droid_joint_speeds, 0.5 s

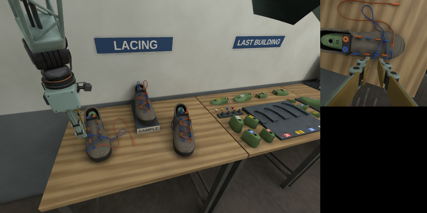R joints -25 45 90 -3 39 110, 838 360 132, 10 1 -99, -99 -14 -10, 24. Torso joints 162. Camera 305 176 585, 79 -25 -56, -28 -96 3

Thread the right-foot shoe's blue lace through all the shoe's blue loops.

[0.00, 0.04, 0.02, 0.00, -0.06, 0.00, 0.86, 0.000]
